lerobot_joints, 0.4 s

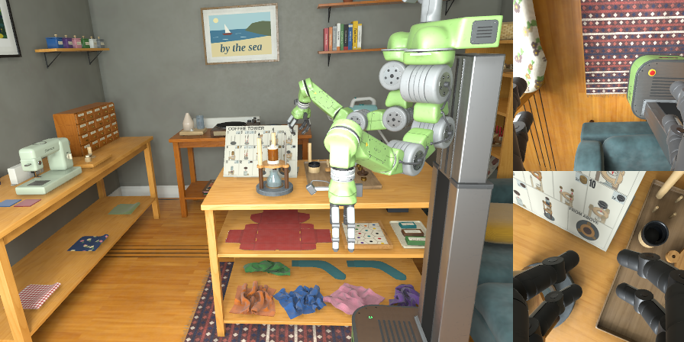R joints 34 -6 74 55 125 122 -108, 480 -540 277, 22 -39 -89, -88 -47 -1, 34, tips 18 -25 147, 18 25 146, -18 25 147, -18 -25 147. L joints 48 -25 85 58 73 -162 115, 325 475 218, 1 0 -100, 0 -100 0, 126, tips 18 74 147, 18 -74 147, -18 -74 147, -18 74 147. Torso joints 753. Base. Camera 394 1386 685, 15 -94 -31, -99 -14 -5
{"right_j1.pos": 33.7, "right_j2.pos": -5.5, "right_j3.pos": 73.5, "right_j4.pos": 54.8, "right_j5.pos": 125.1, "right_j6.pos": 122.5, "right_j7.pos": -108.5, "right_grip.pos": 27, "right_thumb_x.pos": 18.4, "right_thumb_y.pos": -24.9, "right_thumb_z.pos": 146.5, "right_index_x.pos": 18.4, "right_index_y.pos": 25.2, "right_index_z.pos": 146.4, "right_middle_x.pos": -18.4, "right_middle_y.pos": 25.0, "right_middle_z.pos": 146.6, "right_ring_x.pos": -18.4, "right_ring_y.pos": -24.8, "right_ring_z.pos": 146.6, "left_j1.pos": 48.0, "left_j2.pos": -24.7, "left_j3.pos": 84.5, "left_j4.pos": 57.7, "left_j5.pos": 72.6, "left_j6.pos": -162.2, "left_j7.pos": 114.6, "left_grip.pos": 100, "left_thumb_x.pos": 18.4, "left_thumb_y.pos": 74.0, "left_thumb_z.pos": 146.6, "left_index_x.pos": 18.4, "left_index_y.pos": -74.1, "left_index_z.pos": 146.5, "left_middle_x.pos": -18.4, "left_middle_y.pos": -74.1, "left_middle_z.pos": 146.5, "left_ring_x.pos": -18.4, "left_ring_y.pos": 74.1, "left_ring_z.pos": 146.5, "t1.pos": 753.3, "forward.pos": 0.0, "left.pos": 0.0, "turn_left.pos": 0.0}

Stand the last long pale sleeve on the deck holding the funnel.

{"right_j1.pos": 44.6, "right_j2.pos": -4.9, "right_j3.pos": 66.1, "right_j4.pos": 56.2, "right_j5.pos": 134.7, "right_j6.pos": 107.5, "right_j7.pos": -105.9, "right_grip.pos": 27, "right_thumb_x.pos": 18.4, "right_thumb_y.pos": -25.2, "right_thumb_z.pos": 146.5, "right_index_x.pos": 18.4, "right_index_y.pos": 25.3, "right_index_z.pos": 146.3, "right_middle_x.pos": -18.4, "right_middle_y.pos": 24.7, "right_middle_z.pos": 146.9, "right_ring_x.pos": -18.4, "right_ring_y.pos": -25.0, "right_ring_z.pos": 146.7, "left_j1.pos": 48.0, "left_j2.pos": -24.5, "left_j3.pos": 83.6, "left_j4.pos": 58.3, "left_j5.pos": 72.2, "left_j6.pos": -161.9, "left_j7.pos": 114.3, "left_grip.pos": 100, "left_thumb_x.pos": 18.4, "left_thumb_y.pos": 74.0, "left_thumb_z.pos": 146.6, "left_index_x.pos": 18.4, "left_index_y.pos": -74.1, "left_index_z.pos": 146.5, "left_middle_x.pos": -18.4, "left_middle_y.pos": -74.1, "left_middle_z.pos": 146.5, "left_ring_x.pos": -18.4, "left_ring_y.pos": 74.1, "left_ring_z.pos": 146.5, "t1.pos": 756.0, "forward.pos": 0.0, "left.pos": 0.0, "turn_left.pos": 0.0}
